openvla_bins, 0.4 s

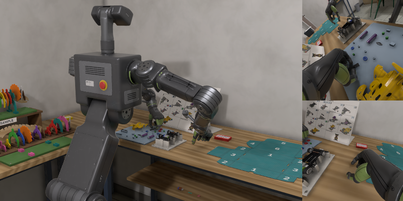R 235 207 1793, -27 73 62, 67 -32 67, 17, tips 15 24 124, 15 70 125, 7 44 74, -10 40 66, -21 39 60. L 14 178 2115, -11 98 16, -58 -19 79, 7, tips 17 -31 107, 18 -63 108, 7 -43 74, -10 -40 66, -21 -39 59. Base. Camera 664, 0 -97 -23

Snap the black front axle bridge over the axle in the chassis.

128 128 128 128 128 128 46 128 128 128 128 128 128 128 128 128 128 128 128 128 128 128 127 132 129 128 128 128 20 128 128 128 128 128 128 128 128 128 128 128 128 128 128 128 128 128 128
